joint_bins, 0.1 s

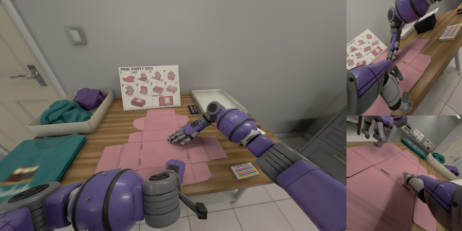R joints 85 28 -45 57 88 -81 -77, 592 -153 -19, 2 4 -100, 0 100 4, 32, tips 56 104 74, 27 144 96, 5 157 97, -18 145 97. L joints 81 22 -83 130 15 -96 73, 387 -54 18, 6 -2 -100, -94 34 -7, 21, tips 16 -21 106, 17 -72 108, 6 -43 75, -10 -40 66. Torso joints 367. Base. Camera 190 -12 463, 80 -11 -59, -13 -99 0

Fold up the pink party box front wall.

128 127 128 127 128 128 127 46 128 128 128 128 128 128 128 128 128 128 128 128 128 128 128 128 128 128 128 57 128 128 128 128 128 128 128 128 128 128 128 128 128 128 128 128
